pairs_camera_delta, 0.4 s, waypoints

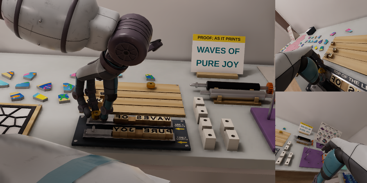R 375 -105 676, -5 89 44, 37 -40 84, 119, tips 21 -14 152, 30 130 154, 6 130 155. L -103 49 920, -4 89 45, 80 30 -52, 20, tips 21 -36 153, 34 -76 155, 9 -77 155. Camera 502, 5 -89 -45

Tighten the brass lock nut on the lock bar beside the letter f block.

R: position x=-1 y=+0 z=+0 rotation rx=+0.1 ry=+0.0 rz=+0.0 | L: position x=+0 y=+1 z=+0 rotation rx=-1.1 ry=+17.8 rz=+9.3 grip=-19 thumb thumb_x=+2 thumb_y=-19 thumb_z=-5 index index_x=-2 index_y=+8 index_z=-3 middle middle_x=+0 middle_y=+7 middle_z=-3
